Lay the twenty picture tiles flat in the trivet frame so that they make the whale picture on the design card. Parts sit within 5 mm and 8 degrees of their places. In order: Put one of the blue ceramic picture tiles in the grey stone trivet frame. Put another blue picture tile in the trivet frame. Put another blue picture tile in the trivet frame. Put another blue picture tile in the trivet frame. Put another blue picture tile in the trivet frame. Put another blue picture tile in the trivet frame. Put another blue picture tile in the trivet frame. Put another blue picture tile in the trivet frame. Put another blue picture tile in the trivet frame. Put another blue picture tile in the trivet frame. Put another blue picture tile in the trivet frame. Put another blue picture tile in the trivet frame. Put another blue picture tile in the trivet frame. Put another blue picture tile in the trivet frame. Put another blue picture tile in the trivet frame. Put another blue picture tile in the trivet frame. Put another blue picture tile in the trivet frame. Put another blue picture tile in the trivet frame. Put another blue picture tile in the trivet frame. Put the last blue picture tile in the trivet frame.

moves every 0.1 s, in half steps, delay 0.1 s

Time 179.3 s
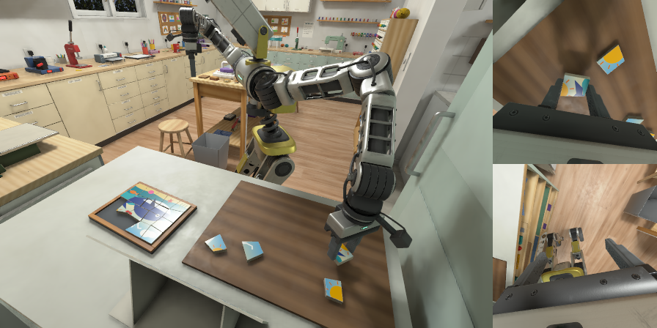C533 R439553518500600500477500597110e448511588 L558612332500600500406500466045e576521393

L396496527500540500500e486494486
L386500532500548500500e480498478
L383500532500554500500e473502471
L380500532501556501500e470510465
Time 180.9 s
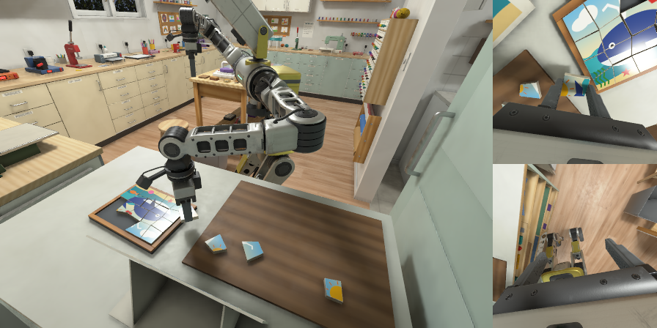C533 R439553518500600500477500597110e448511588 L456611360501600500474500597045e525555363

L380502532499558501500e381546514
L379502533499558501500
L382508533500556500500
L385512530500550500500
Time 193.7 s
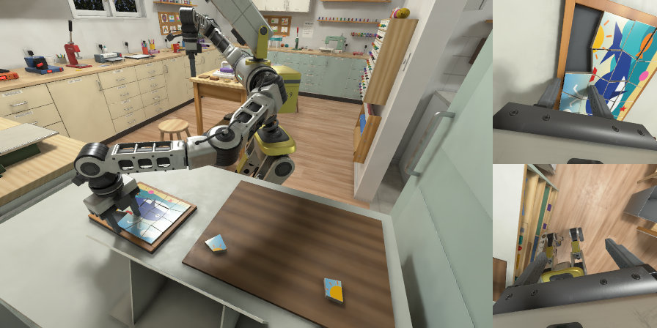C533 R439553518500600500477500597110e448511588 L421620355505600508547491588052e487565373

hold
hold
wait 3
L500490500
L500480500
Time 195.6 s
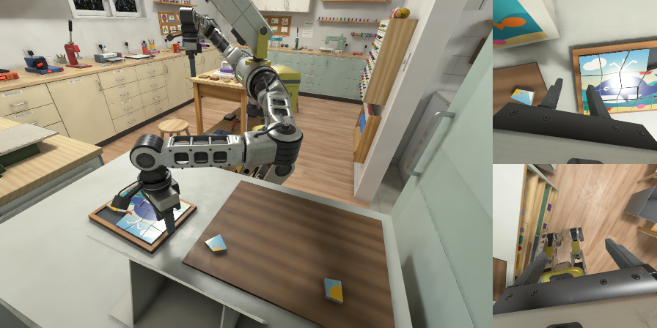C533 R439553518500600500477500597110e448511588 L454611346500600500424500565045e522557363

L592502477500408500500
L590504478501408499500
L583506480501408499500
L572508483500410500500
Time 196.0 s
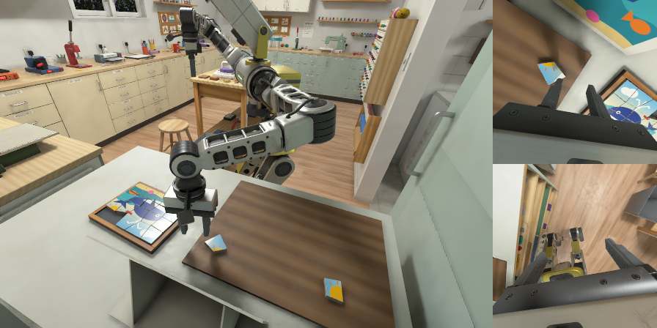C533 R439553518500600500477500597110e448511588 L476612341500600500400500491045e542540366

L555508486500420500500e533468515
L538506489500436500500e521484509
L521506495500458500500
L510504498500478500500
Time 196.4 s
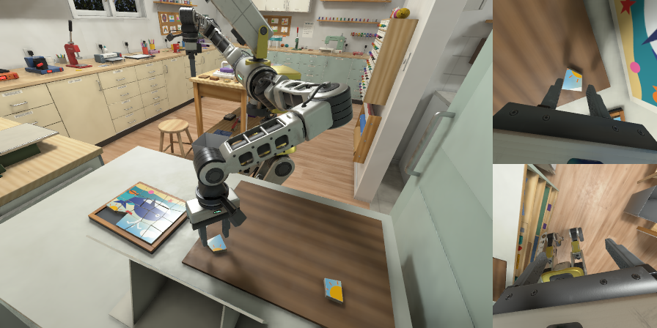C533 R439553518500600500477500597110e448510588 L485613339500600500416500446045e547535368

hold
L501500499
hold
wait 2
L500510500500500500503
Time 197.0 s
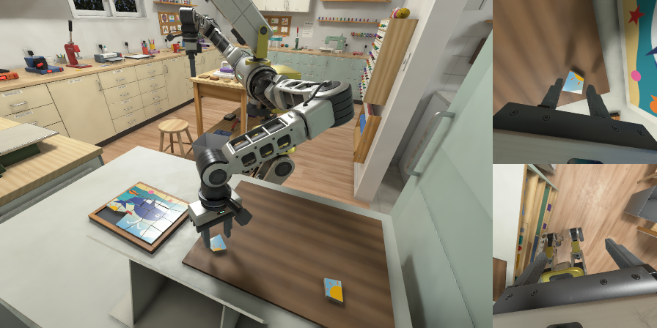C533 R439553518500600500477500597110e448511588 L486614338500600500418500443045e547534368

L500520500
L500524500
L500522500
L500518500
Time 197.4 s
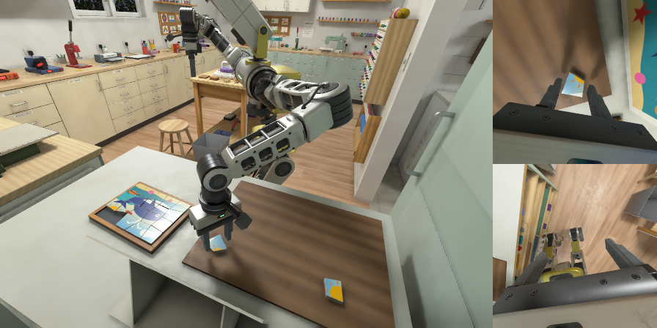C533 R439553518500600500477500597110e448511588 L486618338500600500418500443048e546536368

L500512500
L500506500
hold
hold
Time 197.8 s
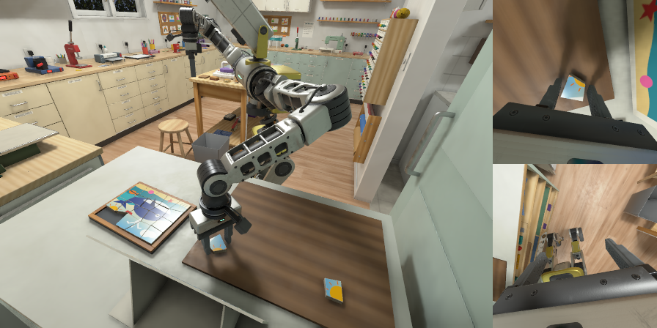C533 R439553518500600500477500597110e448511588 L486620338500600500418500443048e546536367

L500500500500500500484
hold
hold
hold
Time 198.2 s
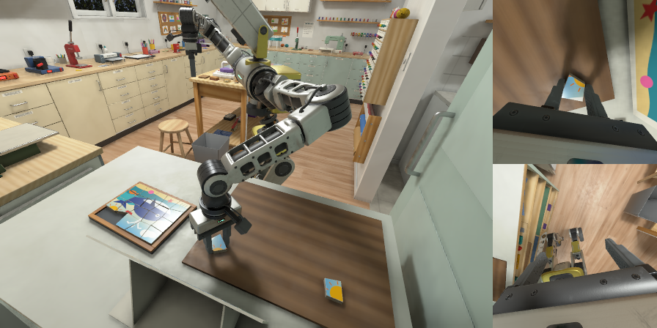C533 R439553518500600500477500597110e448511588 L486620338500600500418500443038e546536367

hold
L499500499500500500493
L499500499500500500504
L500500500
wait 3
L500490500
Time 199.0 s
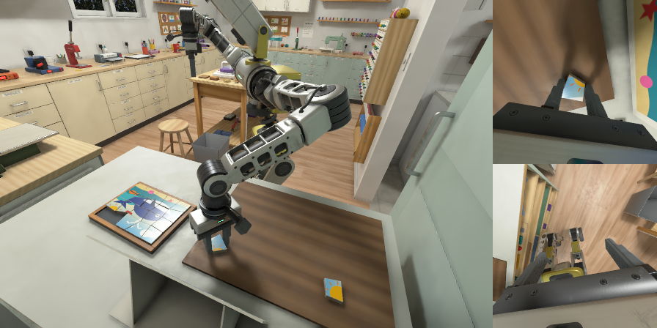C533 R439553518500600500477500597110e448511588 L486620338500600500418500443038e546536367

L500478500
L496470501500506500500
L487468504501516499500
L466472509501538499500
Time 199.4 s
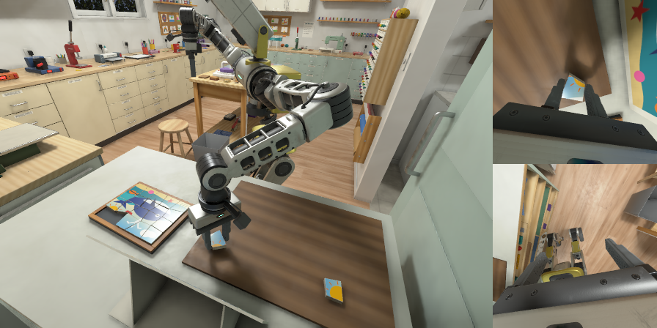C533 R439553518500600500477500597110e448511588 L485614339500600500415500448038e546535368

L445478514500562500500
L421488521500580500500
L400496529500590500500
L387500530500596500500
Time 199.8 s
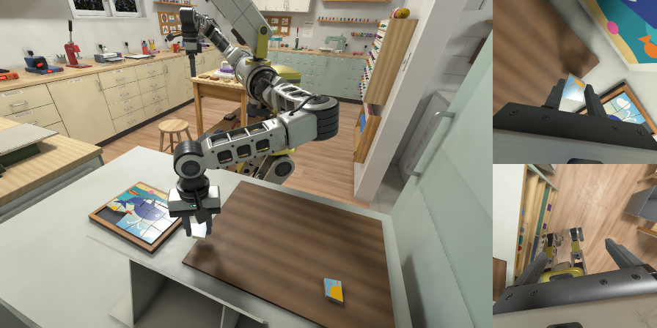C533 R439553518500600500477500597110e448511588 L468611343501600500400501502038e536546364

L383500532500596503500
L383500532500596503500
L383500532499598501500e386552512
L382504533500598500500e382536522
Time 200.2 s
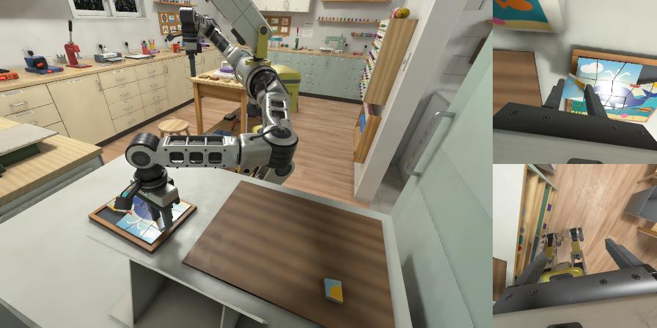C533 R439553518500600500477500597110e448511588 L446611349500600501421500561038e520559363

L382506533500598500500e383522532
L387512533499598501500
L393514530500596503500
L413516524500586503500
